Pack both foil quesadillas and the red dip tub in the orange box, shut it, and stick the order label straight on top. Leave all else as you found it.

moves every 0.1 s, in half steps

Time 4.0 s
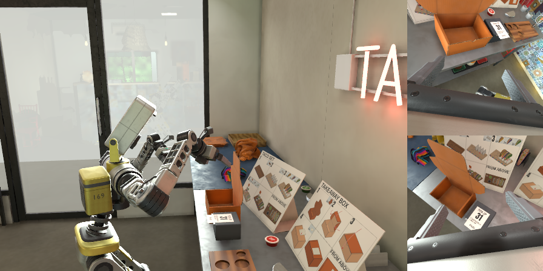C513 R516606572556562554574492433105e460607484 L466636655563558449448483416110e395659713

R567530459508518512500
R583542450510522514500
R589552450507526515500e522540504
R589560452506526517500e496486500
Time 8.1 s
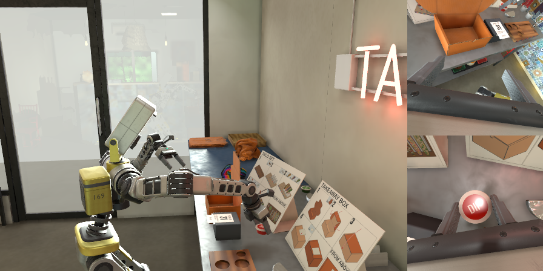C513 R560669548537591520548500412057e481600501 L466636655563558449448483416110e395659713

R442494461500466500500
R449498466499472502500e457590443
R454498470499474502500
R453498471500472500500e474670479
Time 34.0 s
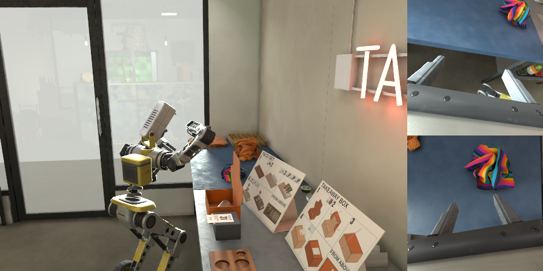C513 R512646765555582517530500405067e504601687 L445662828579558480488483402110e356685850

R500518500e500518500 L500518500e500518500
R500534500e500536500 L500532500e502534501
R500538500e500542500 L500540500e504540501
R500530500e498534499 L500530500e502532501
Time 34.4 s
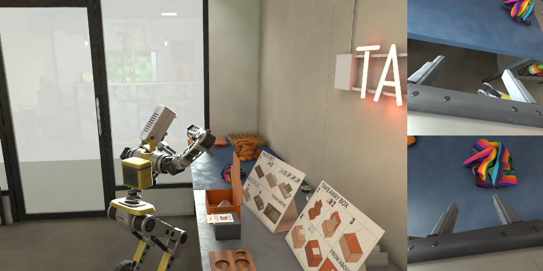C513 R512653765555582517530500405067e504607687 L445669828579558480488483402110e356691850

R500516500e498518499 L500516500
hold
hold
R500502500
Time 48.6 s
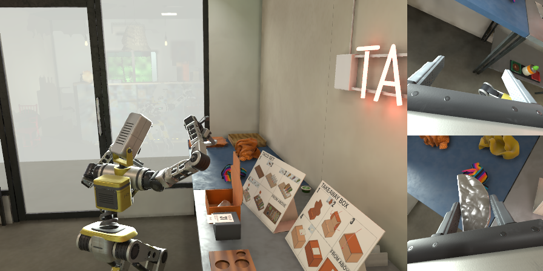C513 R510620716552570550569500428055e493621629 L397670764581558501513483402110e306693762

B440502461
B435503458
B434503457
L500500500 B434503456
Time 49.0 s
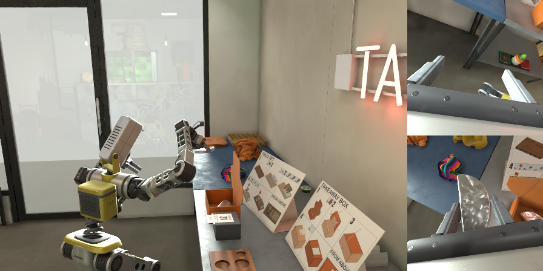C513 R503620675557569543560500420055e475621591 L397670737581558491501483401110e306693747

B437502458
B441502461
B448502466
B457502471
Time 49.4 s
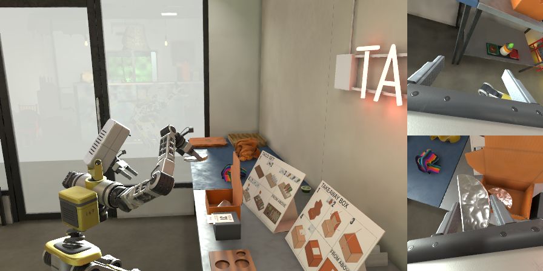C513 R491620637562569536550500414055e454621557 L393670711579558482490483402110e304693732

B467501478
B479500485
R500500504 L499500502 B490500493
L499502502
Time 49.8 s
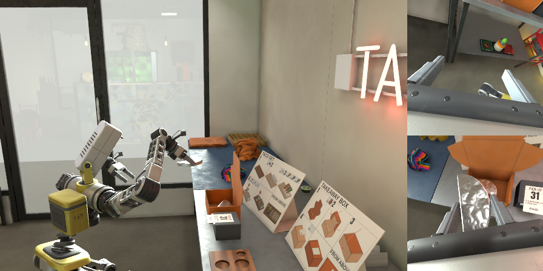C513 R485620622564569533546500411055e444621544 L391670701578558478485483403110e303693726

hold
L500500500
hold
hold
R500498500 L500498500
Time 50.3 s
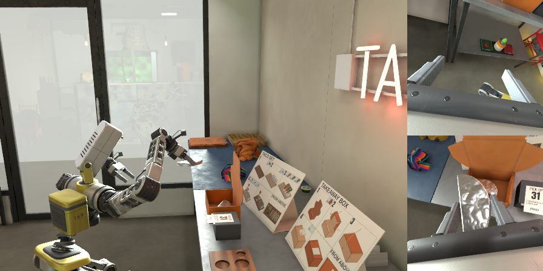C513 R485620623564570533546500411055e444621545 L391670701578558478485483403110e303693726

R500492500e500492500 L500492500e500492500
R500480500e500480500 L500482500e500480500
R500468500e500468500 L500470500e498470499
R500460500e500460500 L500460500e500460500
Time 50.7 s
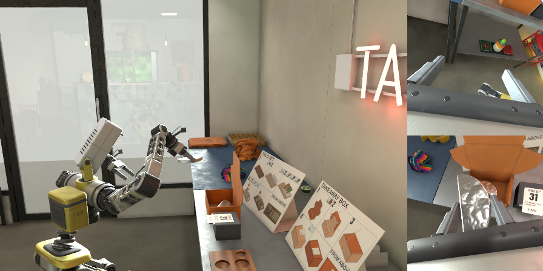C513 R485615623564570533546500411055e444617545 L391665701578558478485483403110e303690726

R500452500e497452501 L500450500e503452503
R500446500e497450503 L500446500e507450505
R498450499e497454501 L500452500e504454501
R498458499e500458500 L500458500e500458500
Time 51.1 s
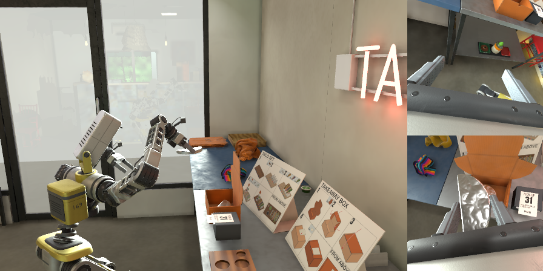C513 R485604623564569533546500411055e444606545 L391654701578558478485483403110e304679727

R500460500e500460500 L500460500e498458499
R502460501e500460500 L500462500e498460499
R500458500e500458500 L500460500e500460500
R500458500e500458500 L500456500e502458501
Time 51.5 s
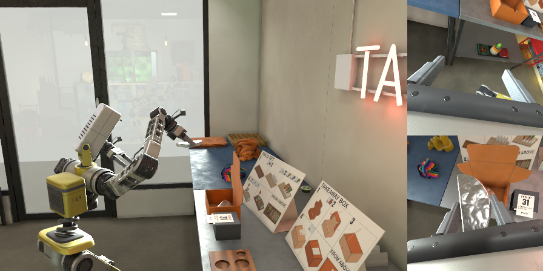C513 R485596623564570533546500411055e444598545 L391647701578558478485483403110e304670727

R500460500e500460500 L500458500e500460500
R500460500e500460500 L500460500e500460500
R500462500e500462500 L500462500e498462499
R500460500e500460500 L500462500e498462499
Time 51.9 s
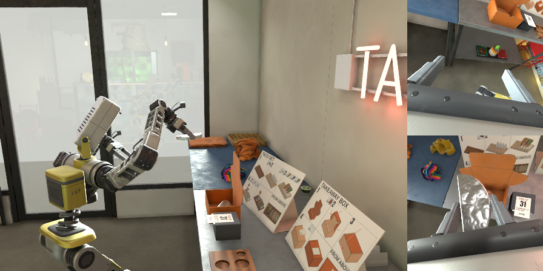C513 R485587623564570533546500411055e444589545 L391638701578558478485483403110e304662727

R500460500e502460501 L500462500e498462499
R498458499e500460500 L500460500e500460500
R498460499e500460500 L500460500e500460500
R500460500e500460500 L500460500e500460500
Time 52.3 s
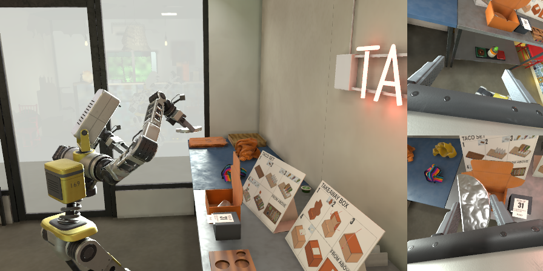C513 R485578623564570533546500411055e444580545 L391628701578558478485483403110e304653727

R500460500e500460500 L500460500e500460500
R500464500e503464499 L500464500e497464497
R500474500e505470498 L500472500e492470493
R500486500 L500484500e493482495
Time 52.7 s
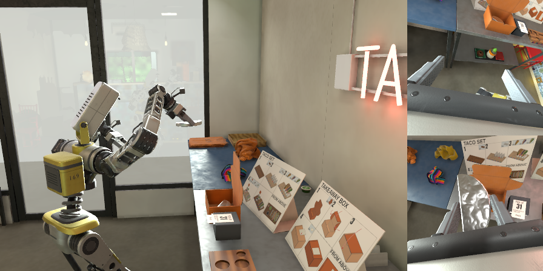C513 R485571623564570533546500411055e444572545 L391621701578558478485483403110e303645726

hold
hold
hold
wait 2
L500500500 B501500498
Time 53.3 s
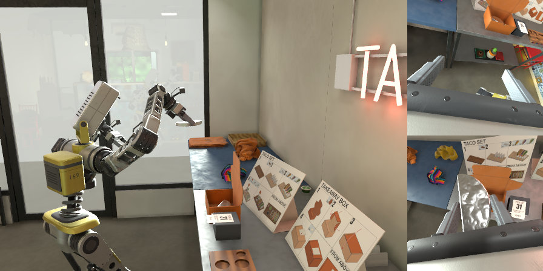C513 R485571623564570533546500411055e444572544 L391621701578558478485483403110e303644726

B504500491
B509500481
B513500469
B517499459
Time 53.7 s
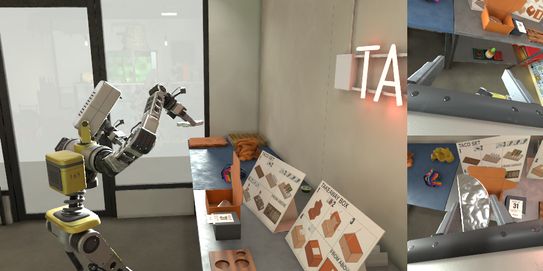C513 R487571618566569530541500409055e443572542 L397621702577558474480483403110e311644731

R501498498 B521499449
B525499441
L503500499 B528499434
R500500500 B530498429
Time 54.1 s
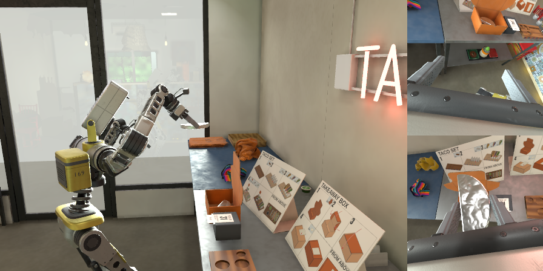C513 R493571602570569518525500403055e436572535 L418621700572558461464483408110e338644743

B531497424
B532497421
R501500498 B533498420
B533498421
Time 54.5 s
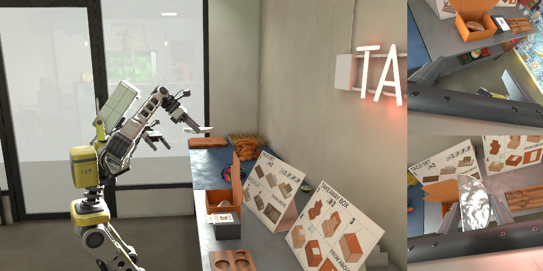C513 R496571579572569502502500400055e424572526 L446621691561558445443483419110e378644752

B532498423
B531498426
B529498431
B526498437
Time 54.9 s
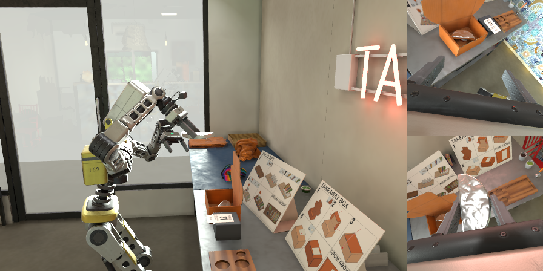C513 R494571559571569487482500402055e412572521 L467621679549558435429483432110e417644752

B523499445
B519499454
R499498502 B515499464
B510500474
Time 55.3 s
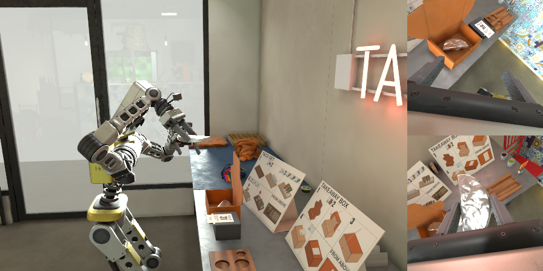C513 R489571543568570476466500406055e404572520 L483621665537558427418483445110e441644747

R499498502 L499498502 B506500485
R500498504 L499498504
hold
hold
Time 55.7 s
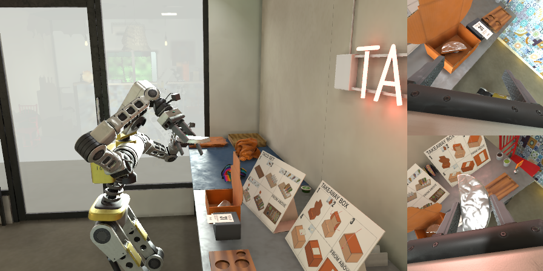C513 R488571541567570474464500407055e402572520 L485621663535558426417483447110e445644746

hold
hold
R503526510500490500500 L519494501510504495460
R505556521500478500500 L542490503521508489460
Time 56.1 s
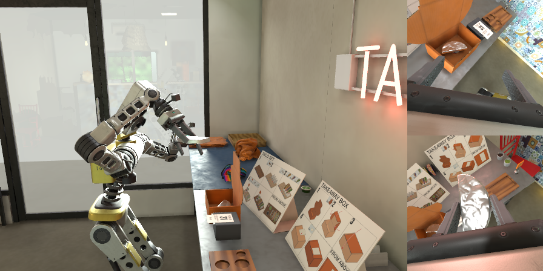C513 R488573542568569476466500406055e402573519 L486621664535559428416486447110e447643745

R510590530500466500500 L571488505534514485460
R511612538500456500500 L591488509541518483460
R511618545502452501500 L598496512544522487500
R511614549501454503500e580674486 L598506512543524493500
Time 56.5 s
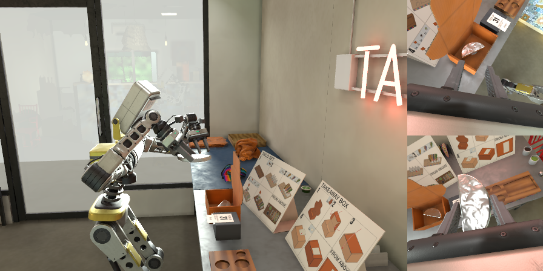C513 R490591548572569493491500400055e411600510 L501618665534572439410506456040e460631739

R515614555499454502500e569666509 L600522512544526502500e552436453
R517616558500454500500e543654527 L603536516544526508500e547428449
R516606560500456500500e520624531 L595544515542526514500e541426449
R518592560500460500500 L584550515536522518500e536436439
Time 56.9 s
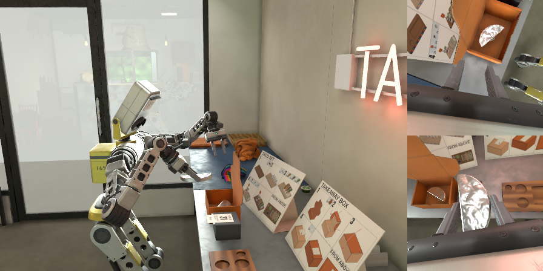C513 R493616560570569518525500403055e422632514 L523624668522589460403513478040e470616728

R520588565500460500500 L572548514529518520500
R527590576502458501500 L558544511523516519500
R533586587502458501500 L542534507518512513500
R540576597500462500500e544528525 L520520503
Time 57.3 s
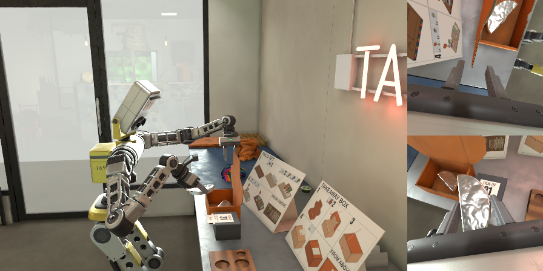C513 R499635575561570538553500415055e423643519 L537633670503597477400502493040e476607712

R545564602500466500500e568538541 L506506502502500501500
R550552611500468500500
R554544612501470498500 L500500500500500500500
R554538610503472499500
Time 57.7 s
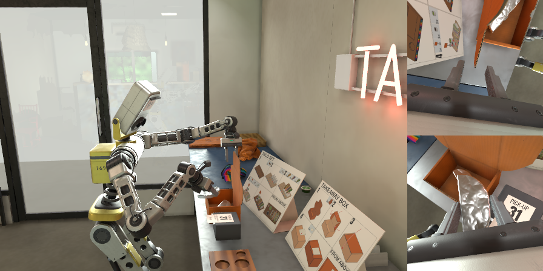C513 R509649598549570552573500432055e440651530 L538635671502598479400501494040e477607711

R554536610502474501500
R559538610500478500500
R559536599500482500500
R551528575500490500500
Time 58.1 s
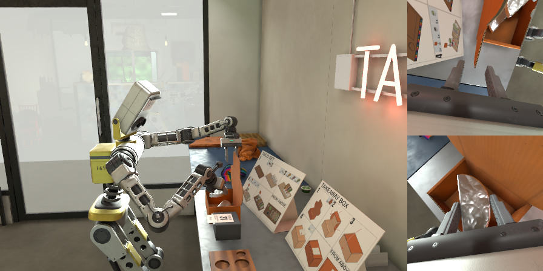C513 R522659624537570561585500448055e455655548 L538635671502598480400501494040e477607711

R536518546
R518506520
R507500503
hold
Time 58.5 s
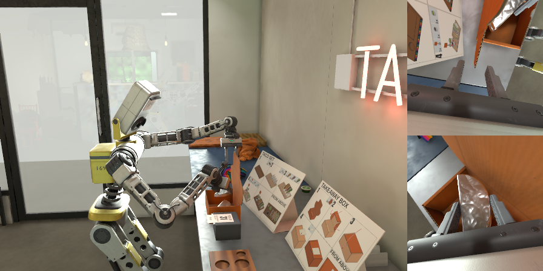C513 R527661630537570562586500449055e459655554 L538635671502598479400501494040e477607711

hold
hold
R501542498500498500500e482520502
R501584498
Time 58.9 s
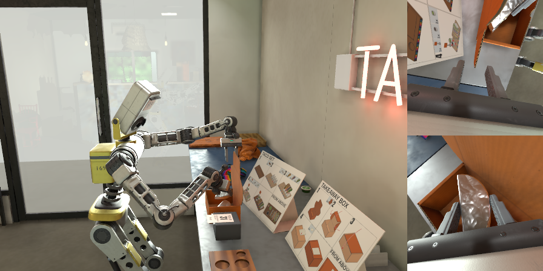C513 R527667630536570562586500450055e458657554 L538635671502598479400501494040e477607711

R500582500
R500552500
R498524499
R498510499
